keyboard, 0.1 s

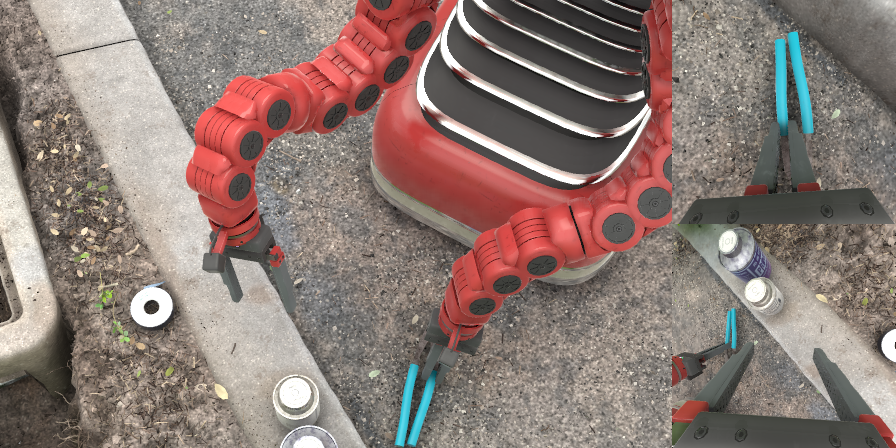R -132 1508 599, 18 91 -38, -90 31 31, 80. L 130 1702 544, -22 94 -28, -95 -15 27, 10. Camera 1742, -1 90 43, 100 2 0

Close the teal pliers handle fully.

L> f5 x10
